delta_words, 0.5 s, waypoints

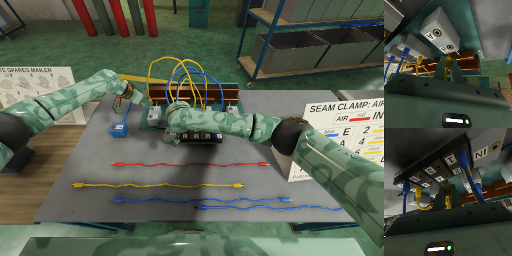R -2 485 405, 15 82 56, -96 -1 27, 14. L -203 465 524, 41 81 41, -71 0 70, 14. Base. Head 0 52. Camera 573, 0 78 62, 100 0 0

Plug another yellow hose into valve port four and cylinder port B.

R down 6 away 1 close 14 L down 8 close 14 B500500500 E500500
